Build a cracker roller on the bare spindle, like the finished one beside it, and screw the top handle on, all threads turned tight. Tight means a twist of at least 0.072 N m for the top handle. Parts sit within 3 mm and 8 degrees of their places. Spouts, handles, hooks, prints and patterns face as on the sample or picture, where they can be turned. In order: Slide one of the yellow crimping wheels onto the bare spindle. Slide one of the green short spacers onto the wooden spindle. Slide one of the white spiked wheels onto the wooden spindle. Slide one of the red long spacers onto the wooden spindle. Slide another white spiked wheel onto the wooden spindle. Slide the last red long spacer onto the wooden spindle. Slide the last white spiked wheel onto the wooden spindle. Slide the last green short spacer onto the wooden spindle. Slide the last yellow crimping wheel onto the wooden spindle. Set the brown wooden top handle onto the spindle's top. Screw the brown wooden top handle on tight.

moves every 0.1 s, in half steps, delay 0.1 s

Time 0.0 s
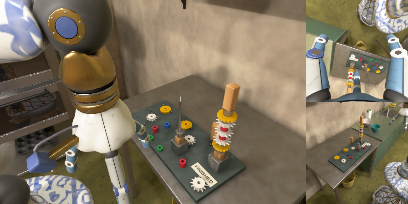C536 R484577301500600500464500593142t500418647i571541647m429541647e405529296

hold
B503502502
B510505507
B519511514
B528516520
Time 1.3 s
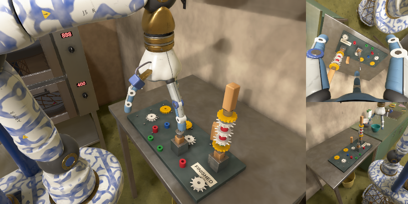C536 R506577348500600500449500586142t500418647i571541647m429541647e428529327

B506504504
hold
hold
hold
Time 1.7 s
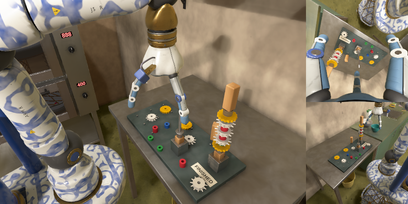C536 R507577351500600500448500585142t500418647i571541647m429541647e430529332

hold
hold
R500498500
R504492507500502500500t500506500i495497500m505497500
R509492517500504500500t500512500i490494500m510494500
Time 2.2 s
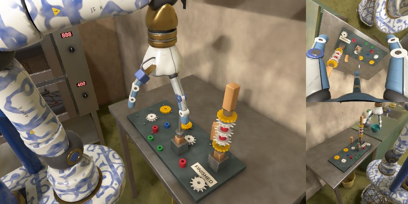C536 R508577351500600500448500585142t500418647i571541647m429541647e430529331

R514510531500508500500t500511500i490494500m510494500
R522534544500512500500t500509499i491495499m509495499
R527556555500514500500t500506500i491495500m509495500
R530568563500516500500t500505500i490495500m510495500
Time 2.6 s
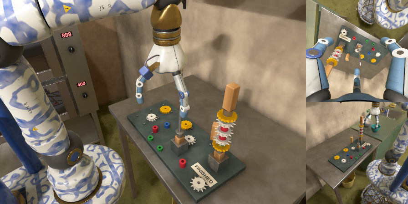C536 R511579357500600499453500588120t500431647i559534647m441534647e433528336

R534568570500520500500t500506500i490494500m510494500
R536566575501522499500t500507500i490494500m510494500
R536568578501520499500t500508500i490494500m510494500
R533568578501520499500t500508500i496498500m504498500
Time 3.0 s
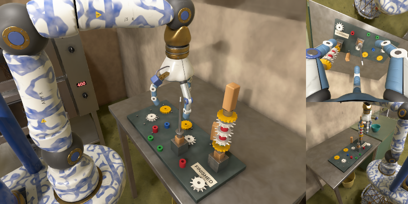C536 R518594372499600499466501594096t500439647i547527647m453527647e441528348

R533568578501520499500t500508500i496498500m504498500
R532570576501520499500t500508500
R527572575501520499500t500499500i496497499m504497499
R522574575501520499500t500512499i481489496m519489496
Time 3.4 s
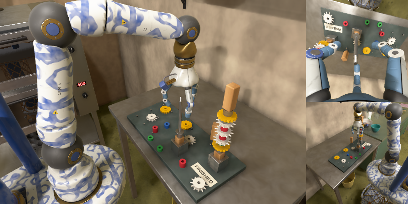C536 R525609389499600499480501598080t500450647i541524647m459524647e450531363

R515576573501522499500t500504500i500499500m501500500
R508580569501522499500t500512498i492495498m508495498e523528562
R502582566501520499500t500498500i509505501m491505501e519530561
R499580566501520499500m493504501e517532556
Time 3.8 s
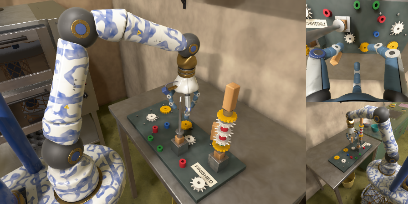C536 R529626405499600499496501600063t500457646i533519646m467519646e457537378

R499572561501520499500e517534551
R500562554501518499500e514532545
R502550541501514499500e512528537
R500542528501508499500
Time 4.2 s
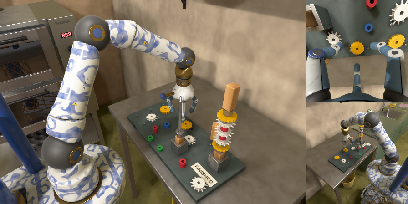C536 R529642418499600499511501599074t500455646i539522646m461523647e461544389

R500532514503504500500
R500520506503502500500
R501510501
hold
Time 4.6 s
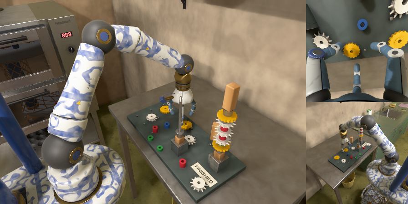C536 R529649422500600500515500599075t500455646i540522646m461523647e463548393

R500500500
hold
hold
R501508499500506500500
R504516499500510500500
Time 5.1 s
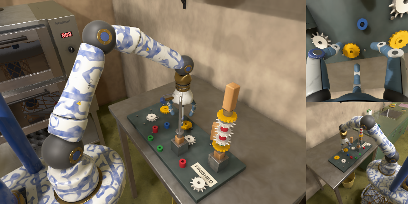C536 R529650422500600500516500599075t500455646i540522646m461523647e463548394

R504522499500512500500
R503524500500512500500
R501524499
R501520499
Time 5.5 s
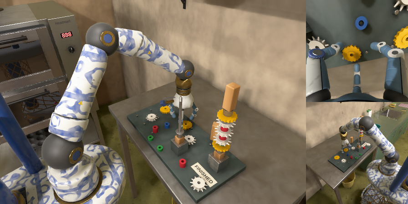C536 R530655422500600500524500597075t500455646i540522646m461523647e465550395

R500510500
hold
R500500500
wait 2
R500504500
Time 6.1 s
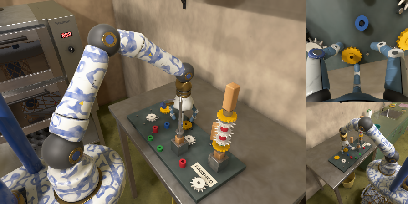C536 R530657422500600500524500597075t500455646i540522646m461523647e466551396

R500508500
R500508500
R500508500
R500500500
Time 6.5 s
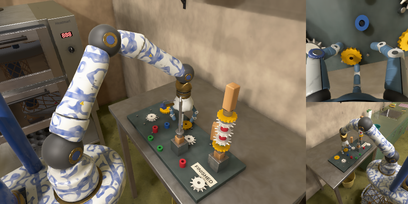C536 R530658422500600500524500597075t500455646i540522646m461523646e466552397

hold
hold
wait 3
R499500499t500504500i497498500m503498500
Rt500509500i492496500m508495500
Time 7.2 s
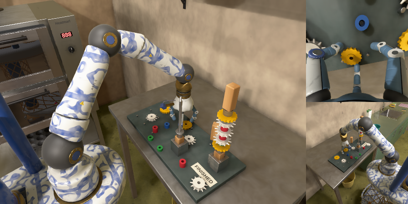C536 R530658422500600500524500597075t500455646i540523646m461523646e466552397

Rt500512500i490494500m510494500
Rt500510500i490495500m510494500
Rt500501500i499500500m502498500
R499502501t500503498i498499499m507495498
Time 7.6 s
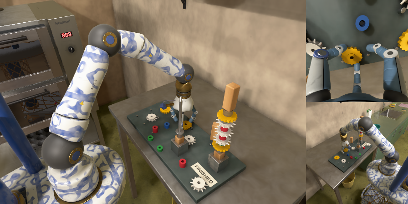C536 R530658422500600500524500597058t500463647i529517646m465521647e466552396

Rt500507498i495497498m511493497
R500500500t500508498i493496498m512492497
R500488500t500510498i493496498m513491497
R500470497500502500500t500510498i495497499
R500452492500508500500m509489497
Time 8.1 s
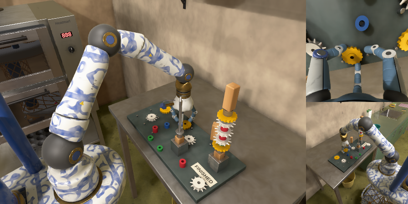C536 R530657422500600500524500597053t500463646i524514644m468522646e466551396

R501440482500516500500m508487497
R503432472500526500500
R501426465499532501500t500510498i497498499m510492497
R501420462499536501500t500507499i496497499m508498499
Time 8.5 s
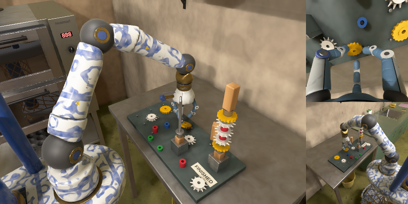C536 R530645418500600501536499593038t500472645i521512644m475512644e462546391

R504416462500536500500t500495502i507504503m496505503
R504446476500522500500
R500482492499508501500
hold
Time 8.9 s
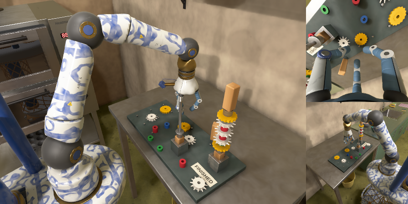C536 R531629411501600501556499583041t500471646i524514646m476514646e458540384

hold
R499492499500502500500t500499500i501501500m498501500
R497492500500506500500t500493500i506504500m494504500
R494518503500512500500t500488500i511506500m489506500
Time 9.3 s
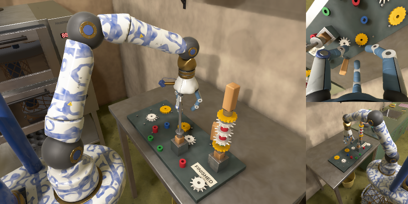C536 R530629411500600500557500582047t500469646i527516646m473516646e458540384

R490552504500516500500t500488500i511506500m489506500
R489568506500520500500
R489570503500520500500
R489560503500516500500
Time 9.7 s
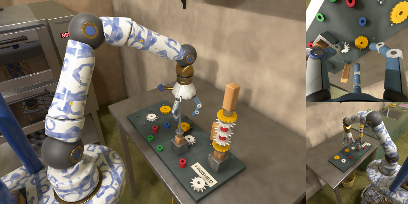C536 R529638412500600500567500575072t500456646i538522646m462522647e458542387

R493546501500512500500
R496530501500508500500
R500520500
R500510500
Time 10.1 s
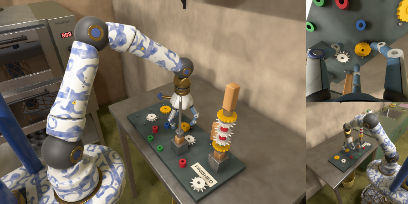C536 R527648412500600500573500568074t500455646i539523646m461523646e460545391

hold
hold
R500500500
hold
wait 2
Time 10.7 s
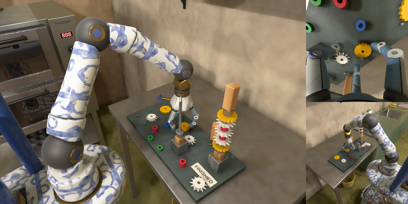C536 R527650412500600500574500568074t500455646i539523646m461523646e460545391

R500512500
R501526501
R503532500500498500500
R503530500
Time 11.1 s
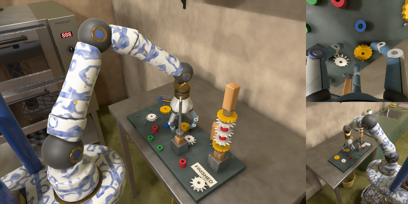C536 R527654413500600500573500568074t500455646i539523646m461523646e461546392

R500524500
R500518500e500508511
R500508500
hold
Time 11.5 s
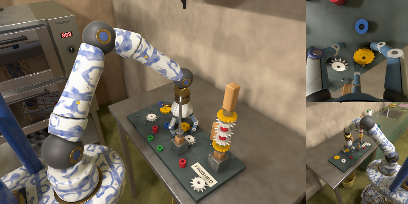C536 R527658412500600500573500568074t500455646i539523646m461523646e463549395

hold
Rt500503500i498499500m502499500
Rt500508500i493496500m507496500
Rt500512500i490494500m510494500
Rt500511500i490494500m511494500
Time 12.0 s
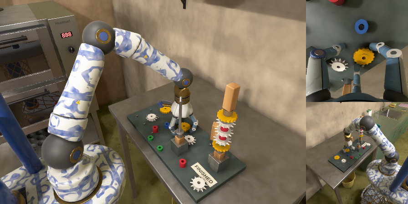C536 R527658412500600500573500568066t500460647i535520646m463521647e463549395

R500502500t500505500i501501500m500501500
Rt500500499i497500499m503499499
Rt500502499i492497498m508497498
Rt500506498i487494497m512494497
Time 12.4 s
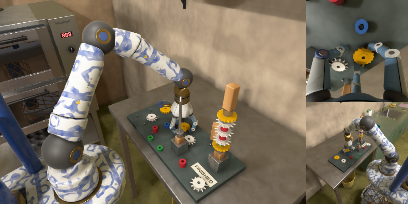C536 R527658413500600500573500568058t500467646i534518647m465520647e463549395

R500488500t500507498i487494497m513493497
R499470499
R500450492500504500500
R500434483500508500500
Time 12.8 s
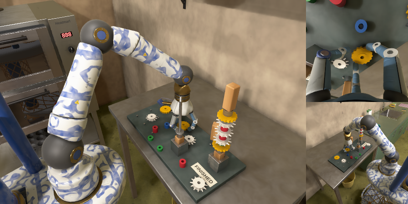C536 R527654412500600500573500568050t500474644i532514646m465515646e462548394

R497420475500512500500
R496408468500514500500
R497400466500516500500
R498398465499516501500
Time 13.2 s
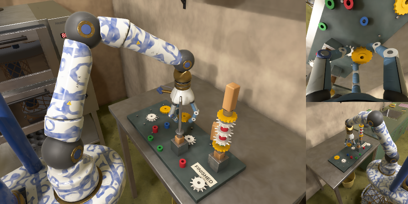C536 R527636406501600501579499561050t500474644i532514646m465515646e456540385

R498398465499516501500e474476461
R497396466499516501500
R497396466499516501500
R498398465499516501500
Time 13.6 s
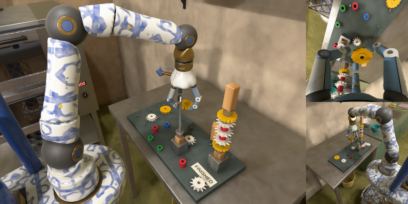C536 R526613399500600500586500551050t500474644i532514646m465515646e450534375

R498402462500516500500
R500406458500516500500
R501422450499514501500
R502442446499512501500
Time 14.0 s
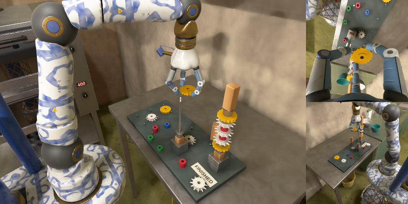C536 R526592390501600501592499540050t500474644i532514646m465515646e448531366

R501460448499508501500
R500474455500506500500
R503490469500504500500
R501500482499504501500
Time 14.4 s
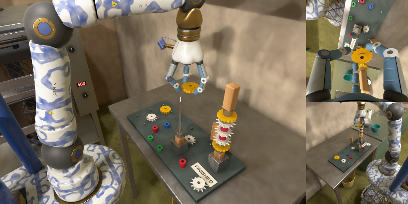C536 R526584379500600501594499534050t500474644i532514646m465515646e447530361

R500504492
R500502497
hold
hold
hold
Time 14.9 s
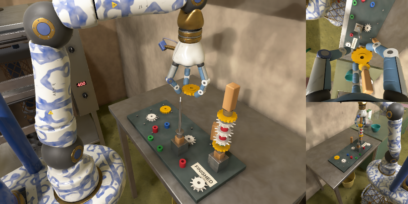C536 R526585378500600500594500533050t500474644i532514646m465515646e447530361

hold
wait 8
R489506509
R476514519
R469520520
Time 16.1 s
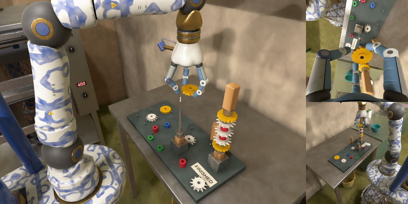C536 R524586379500600500594500533050t500474644i532514646m465515646e446529360

R469522520
R479520516
R489516509
R494508503
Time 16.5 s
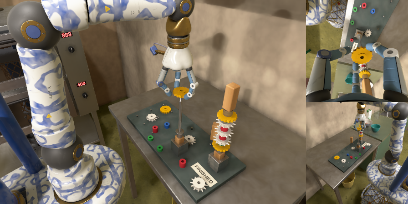C536 R519591383500600500594500533050t500474644i532514646m465515646e443528354

hold
hold
hold
hold
R500500500
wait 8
R500502500500500497500
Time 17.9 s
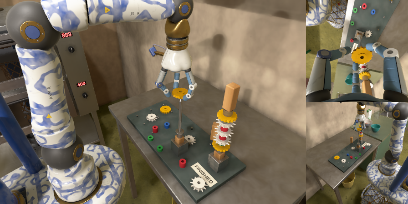C536 R518591383500600500594500533050t500474644i532514646m465515646e443528354

R500506500501500493500
R500508500503500491500
R500508500
R500510500
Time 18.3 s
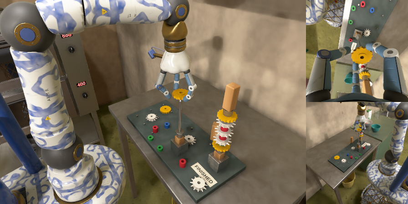C536 R519593383504600501594496533050t500474644i532514646m465515646e442528351

R501510501
R500510500
R499510499
R500510500
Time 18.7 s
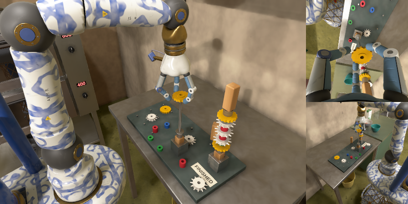C536 R519595383504600501594496533050t500474644i532514646m465515646e442528350

R500510500
R500510500
R500510500
R500510500
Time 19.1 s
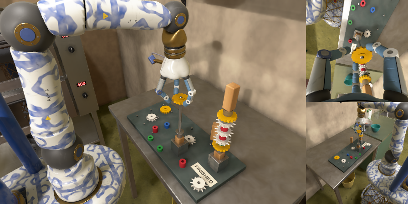C536 R519597383504600501594496533050t500474644i532514646m465515646e442528350

hold
hold
hold
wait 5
R500518500
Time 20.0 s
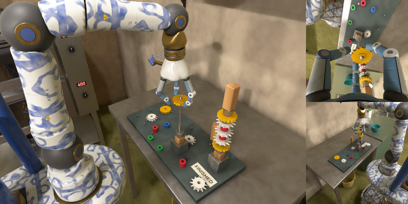C536 R519598383504600501594496533050t500474644i532514646m465515646e442528351

R500536500500500497500
R499544499503500489500
R497542497508500480500
R496538496511500474500e485502421
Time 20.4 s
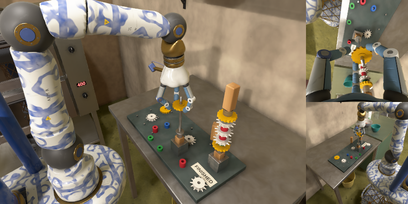C536 R519605384508600502594492533050t500474644i532514646m465515646e441528349

R497538497511500472500
R499542499510500470500
R497546500510500473500
R497556500507500484500
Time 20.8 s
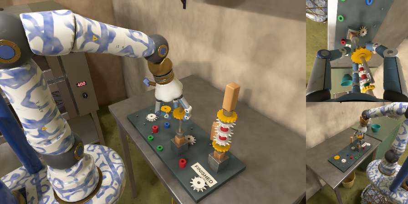C536 R519614383528596509590471532049t500474644i533514646m466515646e437529334

R500566500
R501562501
R500550500
R500534497
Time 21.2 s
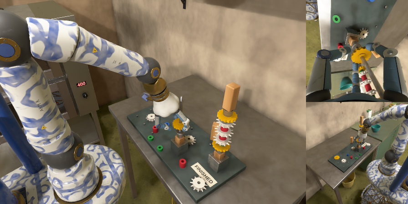C536 R519627384534593512588464531049t500474644i532514646m465514646e438528337

R501522499
R500512500
hold
hold
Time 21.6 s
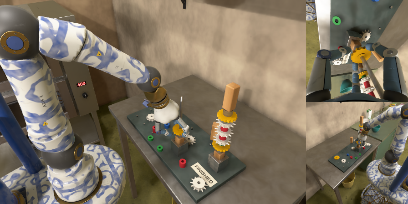C536 R519633383534593512588464531049t500474644i532514646m465514646e439528342

hold
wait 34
Rt500499501i489498498m511497498
Rt500494502i494501499m507500499
Rt500487502i501504500m500504500
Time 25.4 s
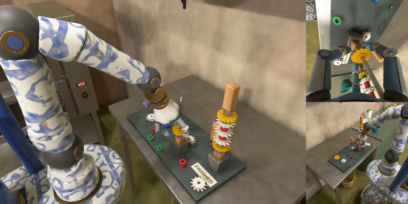C536 R519633383534593512588464531050t500474644i533513646m465514646e439528342

Rt500486502i504506501m497505501
Rt500490501i504507500m497506500
R499498501i503507500m499506500
R489492497i501503500m500503500
